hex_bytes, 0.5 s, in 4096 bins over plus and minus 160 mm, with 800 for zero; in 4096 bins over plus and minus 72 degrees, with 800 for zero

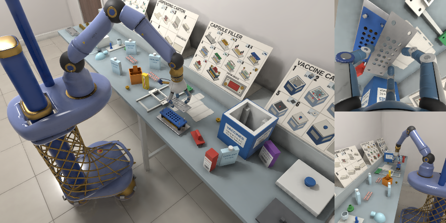R 63 788 902, 10 99 7, 73 -12 67, 63, tips 0 -47 147, 30 20 147, -30 20 147. Base. Camera 906, 0 69 72, 100 0 0

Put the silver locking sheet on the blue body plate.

7295C287B800800800A85800800800800800800800800800800800800
